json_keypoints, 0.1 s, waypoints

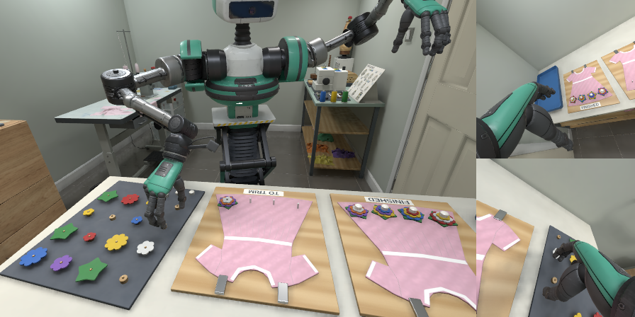R 582 -272 867, 2 -1 -100, 82 -57 2, 65, tips 15 7 124, 24 87 126, 6 87 125, -10 40 66, -21 39 60. L 446 396 1221, 0 0 -100, -100 0 0, 96, tips 15 12 123, 21 -106 124, 4 -106 125, -13 -107 122, -28 -104 102. Base. Camera 1083 -152 1264, -89 10 -45, 13 99 -3
{"right": {"points": [580.3, -271.5, 987.3, 547.2, -248.1, 866.6, 617.3, -296.7, 868.1], "thumb": [14.5, 6.7, 124.5], "index": [23.8, 87.0, 125.7], "middle": [5.9, 87.1, 125.3], "ring": [-9.7, 40.3, 66.3], "little": [-21.0, 39.0, 59.7]}, "left": {"points": [446.0, 396.1, 1340.6, 388.2, 396.1, 1220.4, 504.2, 395.9, 1220.7], "thumb": [15.0, 12.0, 123.1], "index": [21.1, -105.7, 124.2], "middle": [4.0, -106.2, 125.3], "ring": [-12.5, -106.9, 121.5], "little": [-28.2, -104.4, 102.2]}, "base": [0.0, 0.0, 0.000]}

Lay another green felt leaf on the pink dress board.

{"right": {"points": [607.6, -318.3, 986.9, 574.8, -296.1, 865.9, 645.8, -342.8, 867.9], "thumb": [14.6, 7.6, 124.4], "index": [23.8, 87.3, 125.7], "middle": [5.9, 87.3, 125.3], "ring": [-9.7, 40.4, 65.9], "little": [-20.8, 38.9, 59.7]}, "left": {"points": [446.5, 395.8, 1340.0, 388.5, 395.8, 1220.0, 504.5, 395.8, 1220.0]}, "base": [0.3, 0.5, 0.000]}
